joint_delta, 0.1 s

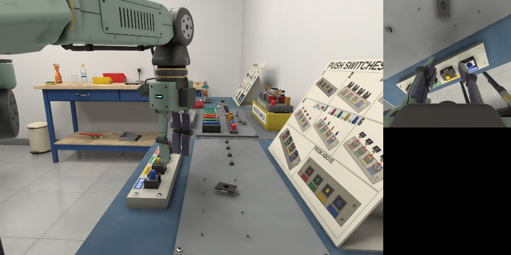R joints 74 110 -74 122 -65 93 -86, 600 -58 68, 0 0 -100, -68 -73 0, 50. Torso joints 592. Base. Camera 541 -551 246, 19 95 -25, 98 -20 0

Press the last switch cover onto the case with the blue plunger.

R492502475448488500680500 T499 B500500500
